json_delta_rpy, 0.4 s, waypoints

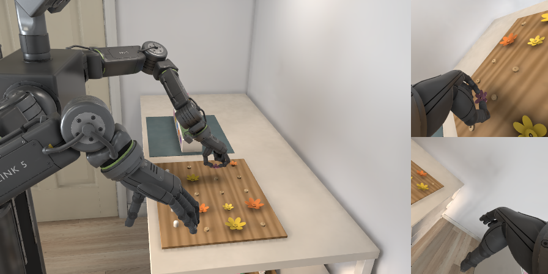R 360 -441 286, 0 0 -100, 100 0 0, 81, tips 13 -10 103, 18 89 104, 3 90 105, -11 90 102, -24 88 86. L 527 150 44, 0 0 -100, -99 15 0, 10, tips 15 -23 90, 14 -55 92, 5 -37 56, -8 -34 51, -18 -33 46. Base. Camera 376 -924 661, 9 90 -42, 100 -8 4

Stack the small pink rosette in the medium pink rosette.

{"right": {"position": {"x": -0.3, "y": 1.0, "z": 0.6}, "rotation": {"roll": -0.1, "pitch": -0.1, "yaw": 0.0}}, "left": {"position": {"x": -17.3, "y": 85.6, "z": 66.1}, "rotation": {"roll": 0.0, "pitch": 0.1, "yaw": 0.0}, "grip": 0.00, "thumb": {"thumb_x": 0.0, "thumb_y": -3.0, "thumb_z": -1.0}, "index": {"index_x": 0.5, "index_y": 4.9, "index_z": -2.0}, "middle": {"middle_x": 0.0, "middle_y": 0.0, "middle_z": -0.4}, "ring": {"ring_x": -0.3, "ring_y": -0.3, "ring_z": -0.2}, "little": {"little_x": -0.1, "little_y": -1.0, "little_z": -1.0}}}
